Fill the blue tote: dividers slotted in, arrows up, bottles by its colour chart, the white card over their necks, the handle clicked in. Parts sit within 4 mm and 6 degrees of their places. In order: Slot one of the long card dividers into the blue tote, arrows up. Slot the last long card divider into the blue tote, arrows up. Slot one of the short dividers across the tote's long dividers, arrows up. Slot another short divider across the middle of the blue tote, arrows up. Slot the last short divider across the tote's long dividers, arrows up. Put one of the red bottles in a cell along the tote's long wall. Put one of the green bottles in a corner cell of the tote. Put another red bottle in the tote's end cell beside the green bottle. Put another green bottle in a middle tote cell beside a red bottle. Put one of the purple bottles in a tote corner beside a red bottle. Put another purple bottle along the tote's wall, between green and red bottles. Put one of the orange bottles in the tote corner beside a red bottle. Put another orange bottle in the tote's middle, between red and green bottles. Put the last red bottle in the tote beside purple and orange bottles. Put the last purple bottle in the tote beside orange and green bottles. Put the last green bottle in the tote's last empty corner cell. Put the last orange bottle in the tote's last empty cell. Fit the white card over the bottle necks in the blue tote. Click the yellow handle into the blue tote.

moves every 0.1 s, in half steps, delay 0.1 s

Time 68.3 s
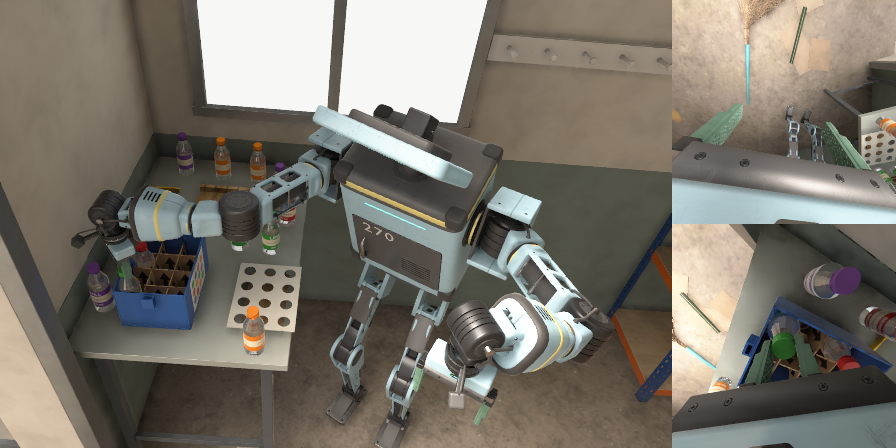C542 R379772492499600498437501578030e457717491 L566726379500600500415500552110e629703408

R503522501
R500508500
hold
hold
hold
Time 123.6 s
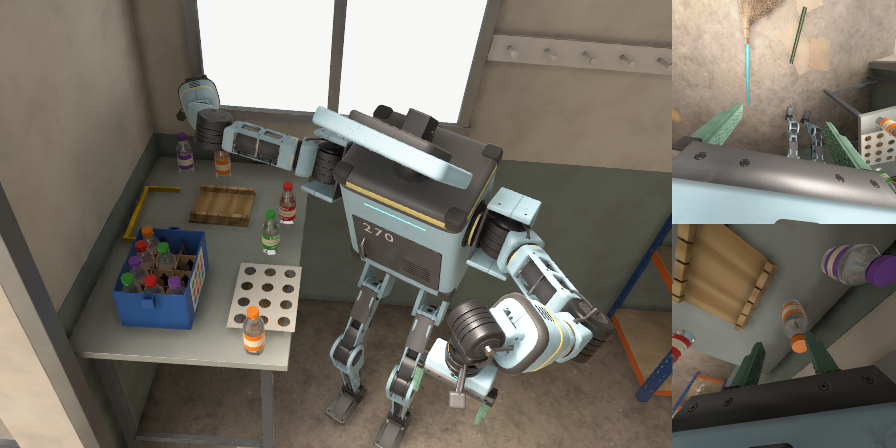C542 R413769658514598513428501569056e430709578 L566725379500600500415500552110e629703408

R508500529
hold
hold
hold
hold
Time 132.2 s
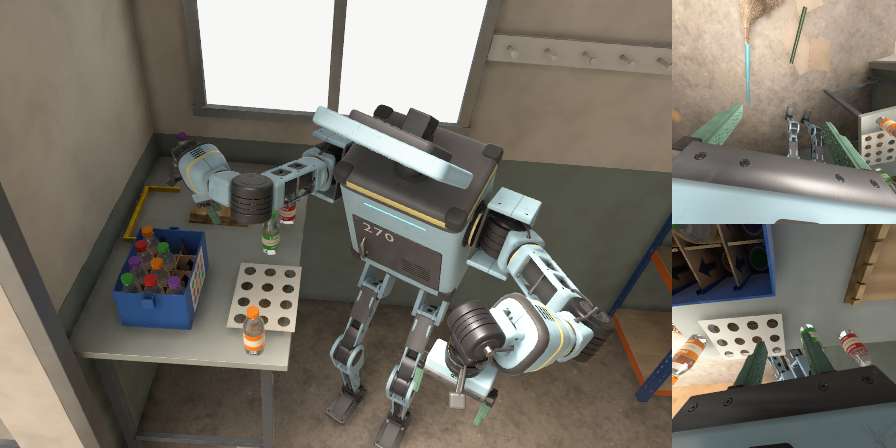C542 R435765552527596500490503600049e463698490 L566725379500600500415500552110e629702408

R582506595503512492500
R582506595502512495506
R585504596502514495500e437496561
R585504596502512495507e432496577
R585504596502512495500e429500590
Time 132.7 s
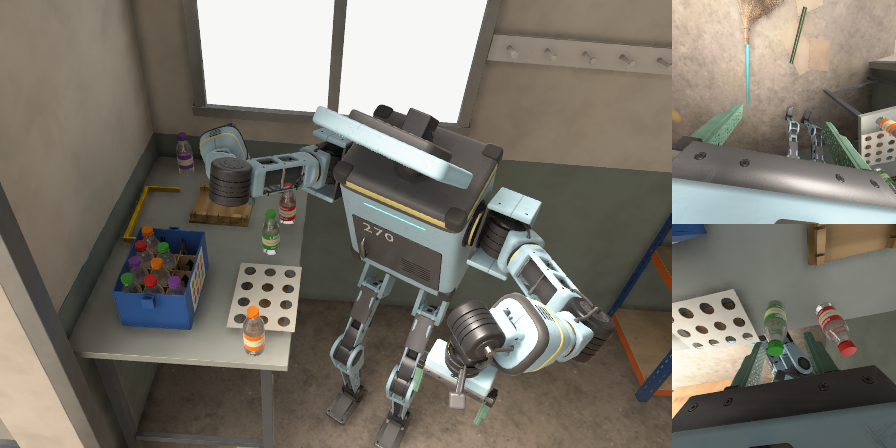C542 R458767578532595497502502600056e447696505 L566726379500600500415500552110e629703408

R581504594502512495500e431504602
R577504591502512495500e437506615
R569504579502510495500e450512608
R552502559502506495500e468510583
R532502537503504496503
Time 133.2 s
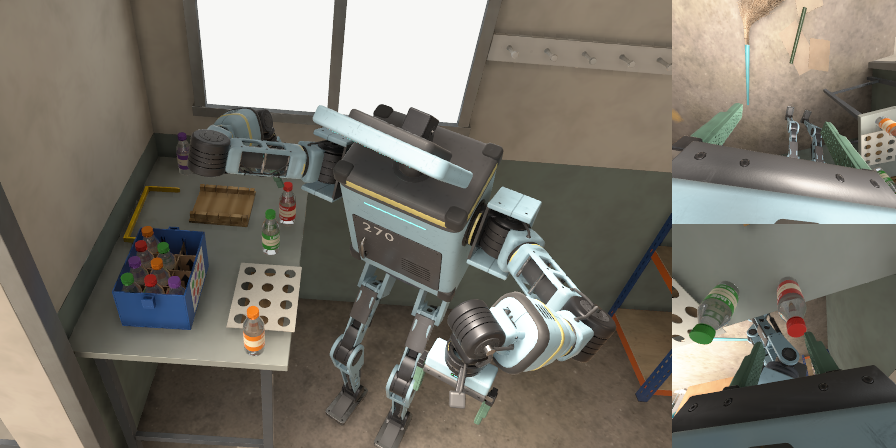C542 R478768600536593494512502599056e432698533 L566726379500600500415500552110e629703408

hold
hold
R500500500
hold
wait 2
R500522500500500500492
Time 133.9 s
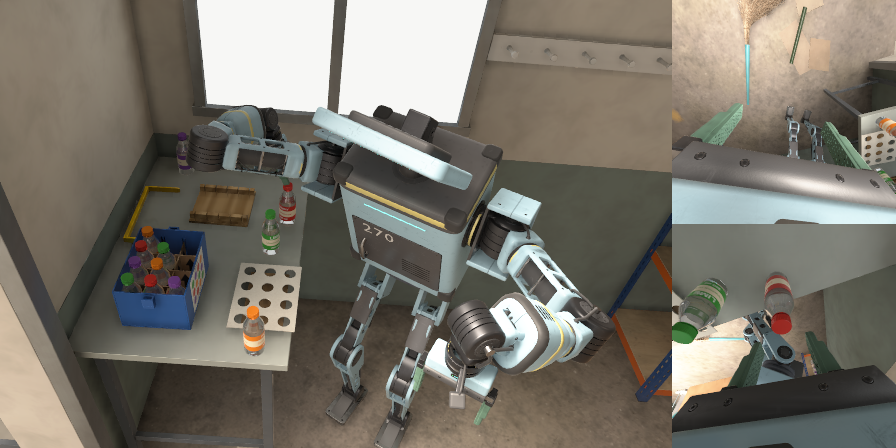C542 R480768602537593494513501599059e432698535 L566725379500600500415500552110e629703408

R500542500
R498548501
R498542501
R500526500
hold
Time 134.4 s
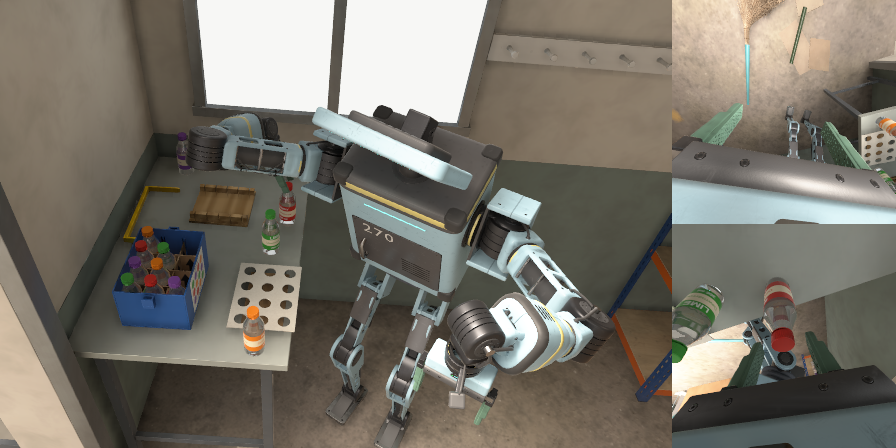C542 R479778602537593494513501599059e430700538 L566726379500600500415500552110e629703408

R500500500500500500492
hold
R498500501500500500492
hold
R499500498500500500492
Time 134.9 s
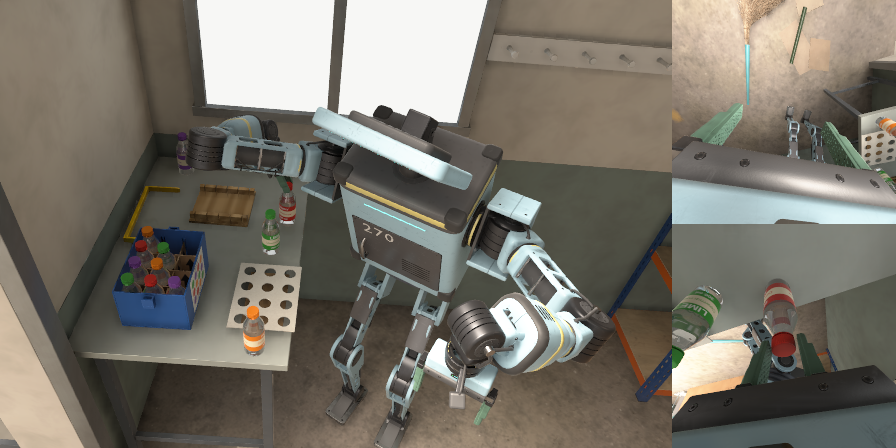C542 R479779602537593494513501599035e430701539 L566726379500600500415500552110e629703408

hold
R500500500500500500492
hold
R500500500498500501492
R500496500
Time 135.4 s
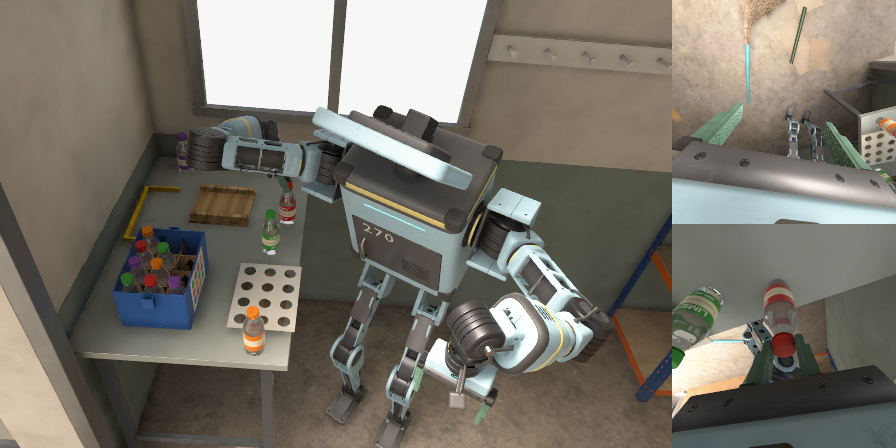C542 R479779602537593494513501599030e430701539 L566726379500600500415500552110e629703408

R500472500
R500444500
R502414499
R502390499e512476471
R500380500e511474474
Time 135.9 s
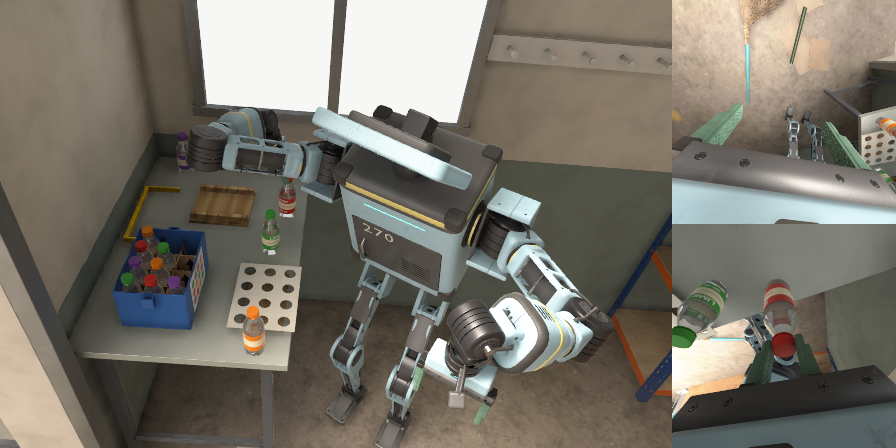C542 R479764602536593494513502599030e432697534 L566726379500600500415500552110e629703408

R496382496e513476478 Le500502500
R485388479502496499500e518484460
R470400459502492499500e527488437
R453432434501490497500e537504414
R439460414499488498500
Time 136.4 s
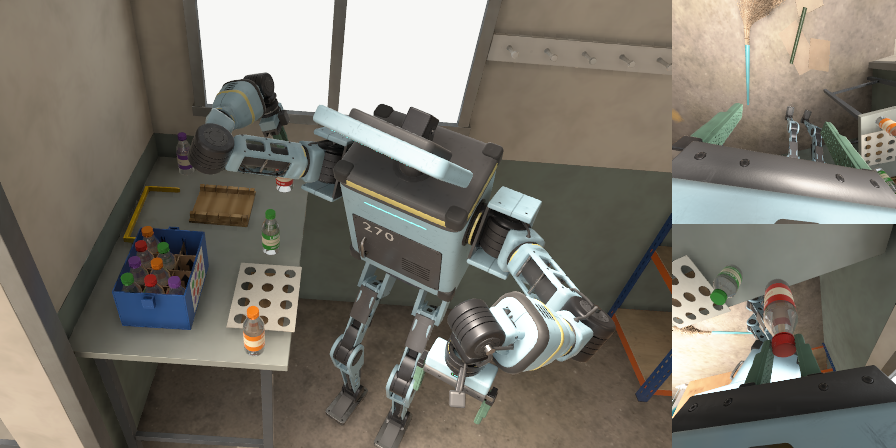C542 R475735596537593496510501600030e439693520 L566725379500600500415500552110e629703408

R432484405500486500500
R432498405500484500500e567522401
R432502405500484500500e584492408
R432500405498484501500e594462423
R431500403498484501500e595446443
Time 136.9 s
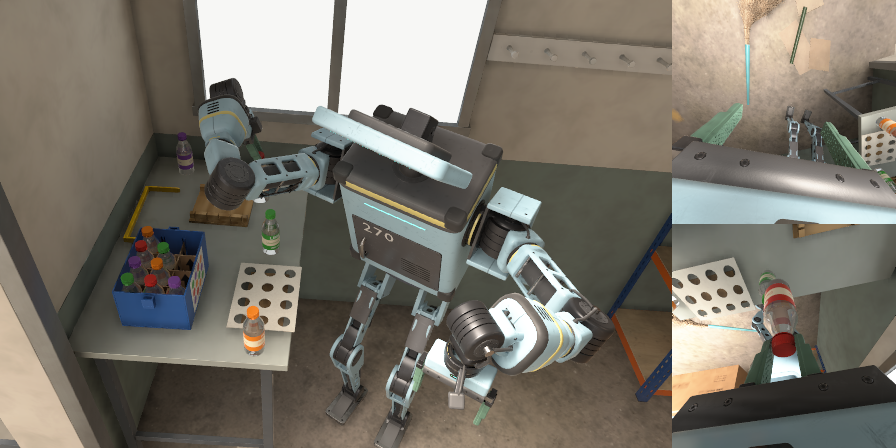C542 R456731570538593501495500600030e459695494 L566725379500600500415500552110e629703408

R431500403500486500500e583446460
R428500402500486500500e563464475
R425502401498484501500e546476484
R427500400498484501500e531474495
R428502402498484501500e527462504
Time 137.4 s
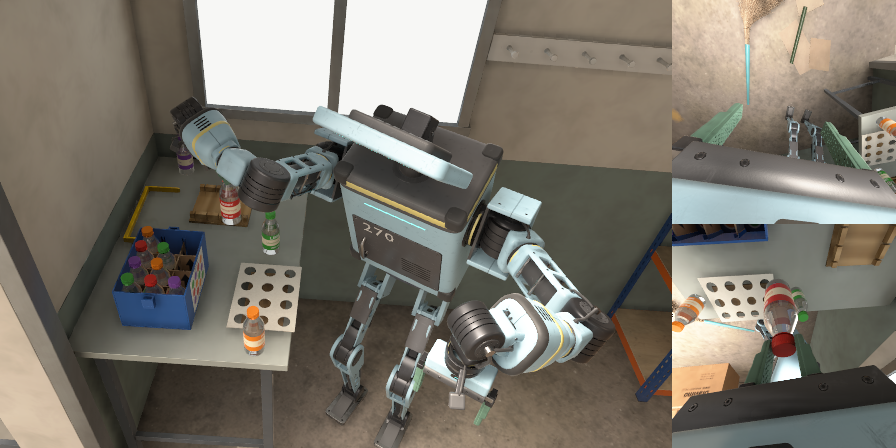C542 R436731543537593507481501598030e475685487 L566725379500600500415500552110e629703408

R428502402498484501500e510470511
R427498400497484504500e499472516
R431502403498486501500e483490515
R435500407498486501500e473502514
R449504430498490501500
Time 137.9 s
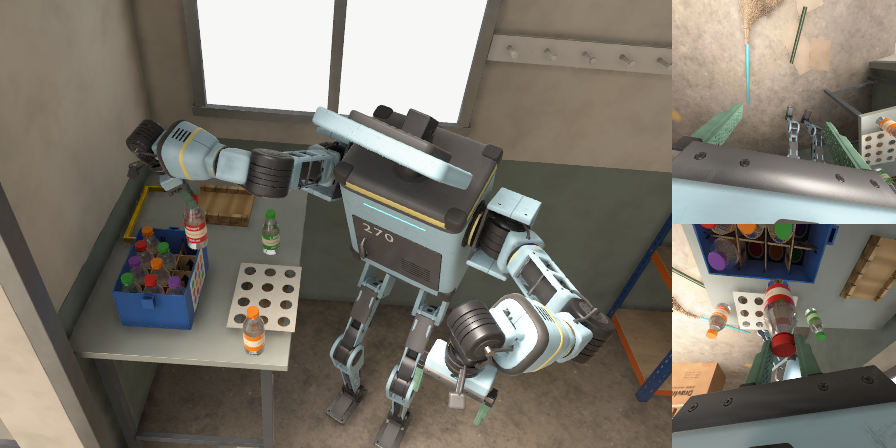C542 R418730516535593512466500594030e473682490 L566725379500600500415500552110e629703408

R464502451496492502500
R480500474
hold
hold
hold
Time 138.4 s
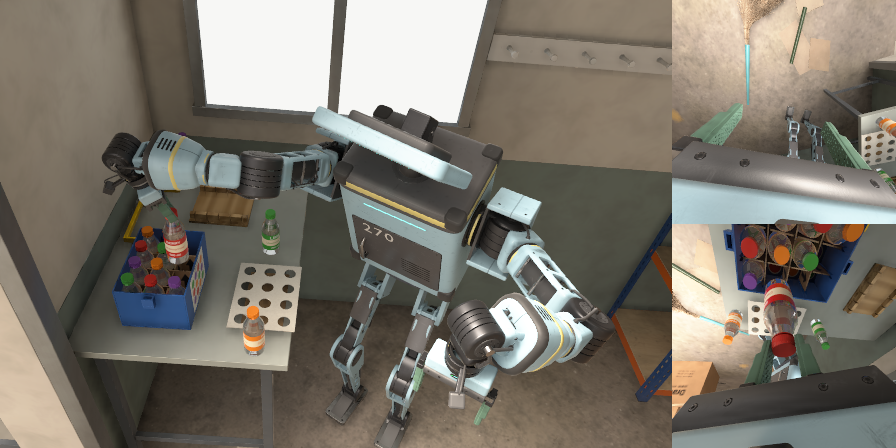C542 R411731508534593513462501592030e470683491 L566725379500600500415500552110e629703408

R499522498
R499546498
R499562498
R500564500e495524491
R500558500
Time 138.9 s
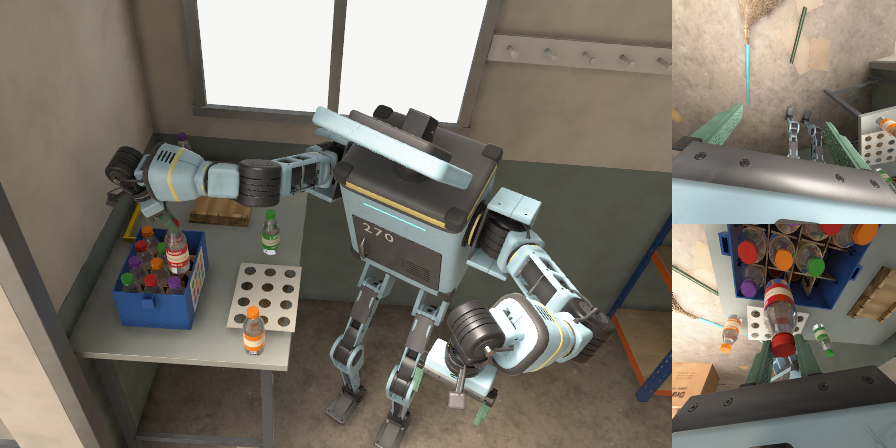C542 R411743507534593513462501592030e469689489 L566726379500600500415500552110e629703408

R502548499
R502540499
R500534500
R500544500
R501558502
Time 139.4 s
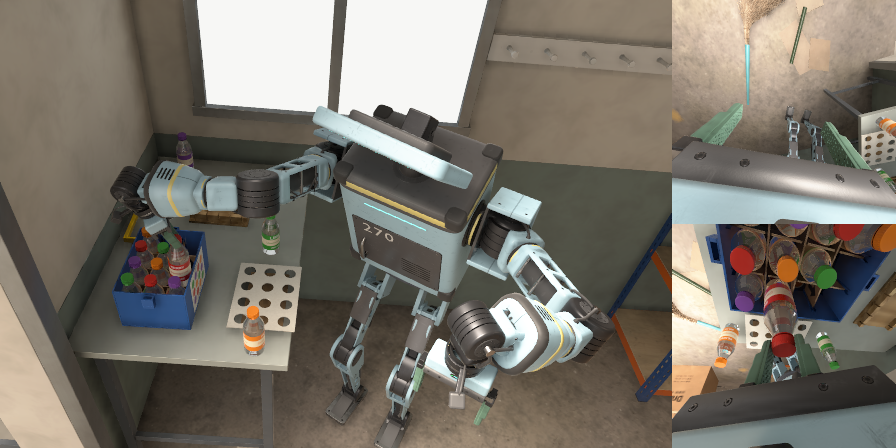C542 R411754507534593513462501592030e469694487 L566726379500600500415500552110e629703408

R500566500
R500570500e492530497
R500562500
R500550500
R501534502
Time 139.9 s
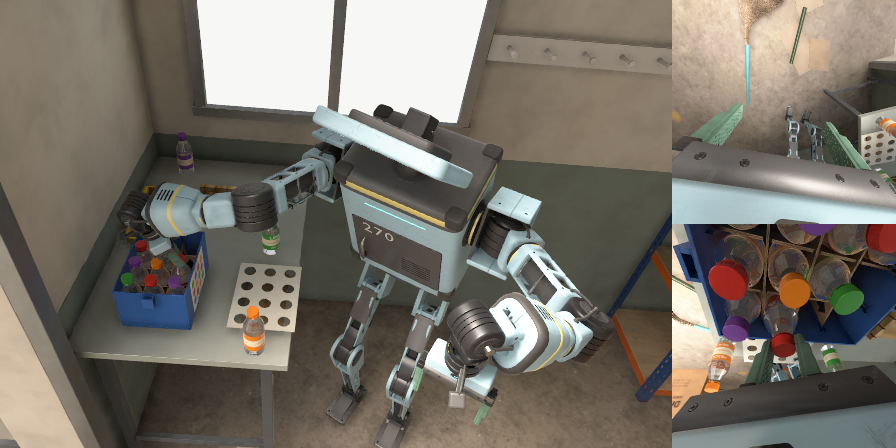C542 R411772507534593512462501592030e467702486 L566725379500600500415500552110e629703408

R500520500
R500508500
hold
hold
R500500500501500497514
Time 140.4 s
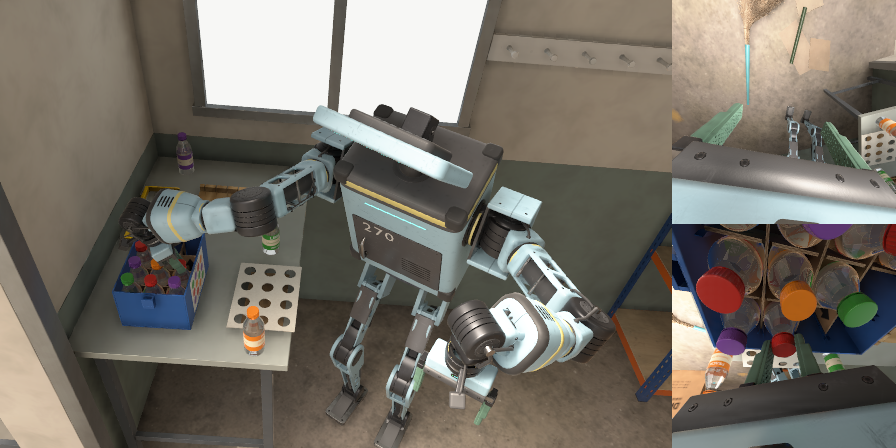C542 R411777507533593512462501592030e466706486 L566726379500600500415500552110e629703408

hold
hold
hold
R501486502
R500462504501502502500
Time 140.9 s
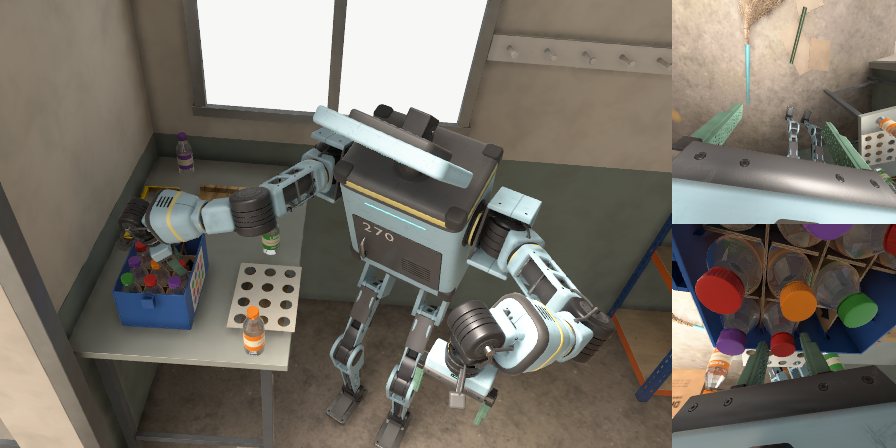C542 R411776507535593513462501593044e466705486 L566726379500600500415500552110e629703408

R494456528501504506500
R486472570500510513500
R478488603500514518503e478482518
R475496614501516520500e470484524
R476500616501518520500e463488530
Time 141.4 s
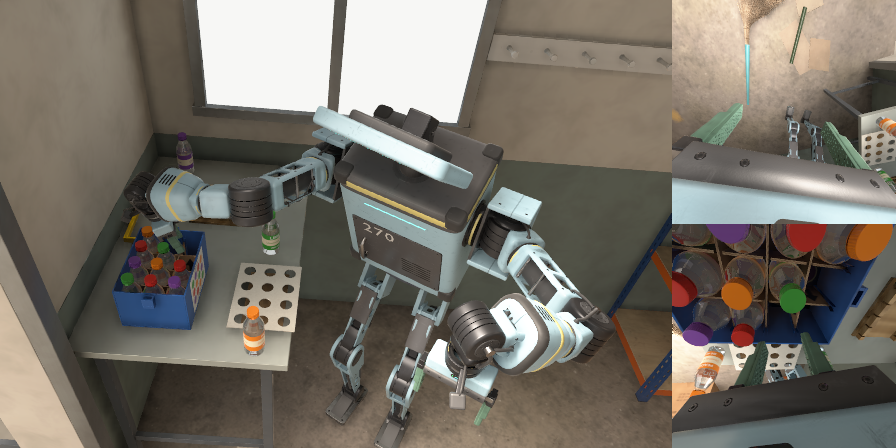C542 R407769527524597510472497596047e462700489 L566726379500600500415500552110e629703408

R474500616502518521500e459492534
R474500616502516521500e455492540
R474498616502516521500e454492546
R476500616501516520503e450496552
R475500618503518519500e452494556
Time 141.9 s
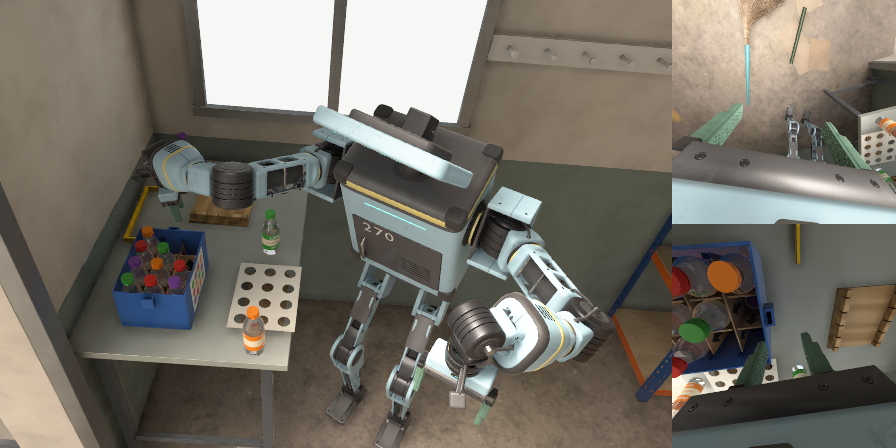C542 R400769560506599508489492599048e450698502 L566726379500600500415500552110e629703408

R476500616504518521503
R475498618502516521500
R474500616502516521500
R474498616502516521500
R476498617502516521500
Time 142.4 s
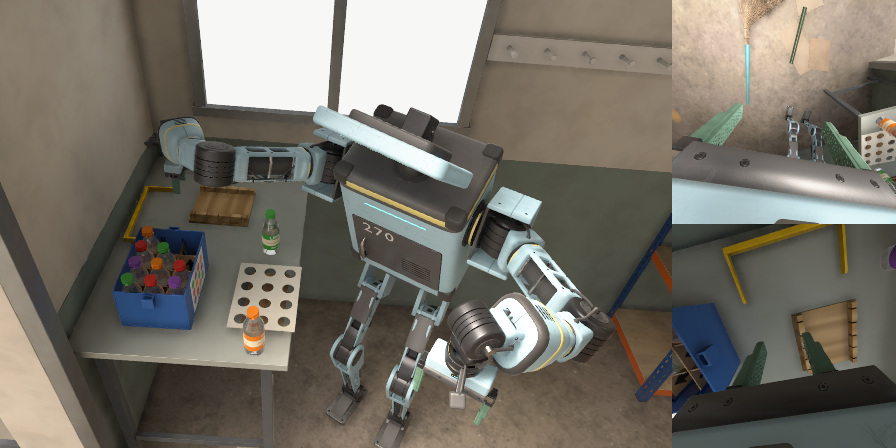C542 R393770592489599510508491599051e437696521 L566726379500600500415500552110e629703408

R475498618502518521503
R475498618502518521500
R476498616502516521500
R476496616502516521500
R475496618502518521500
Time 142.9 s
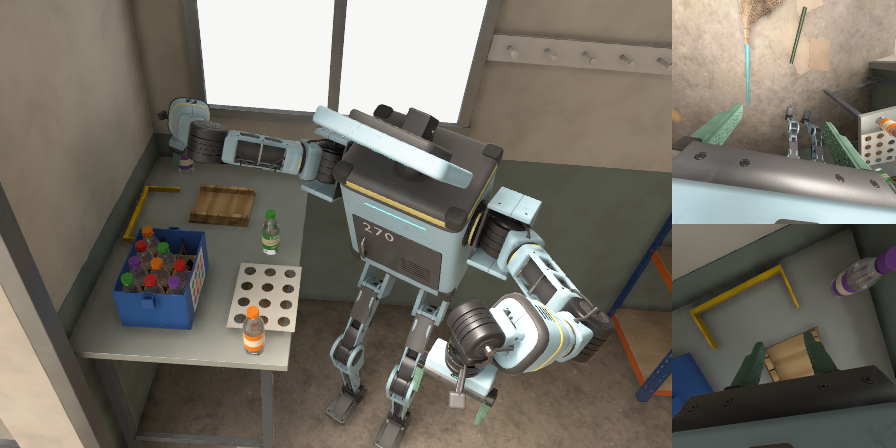C542 R387769625472595515526493596054e429698547 L566726379500600500415500552110e629703408

R475498618502518521503
R475496618502516521500
R476496616502516521500
R476496611501516520500
R478496594500514518500
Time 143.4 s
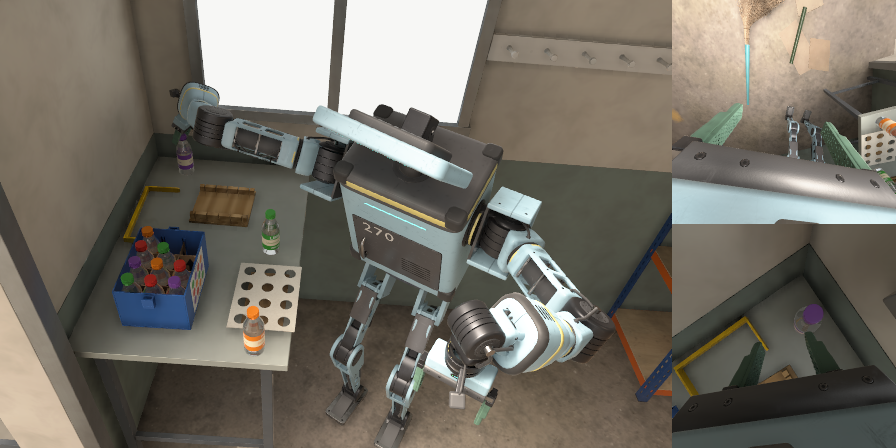C542 R381769655459589521541497591057e429703569 L566726379500600500415500552110e629703408

R483498569500510513500
R489498541502506508500
hold
hold
R499498498
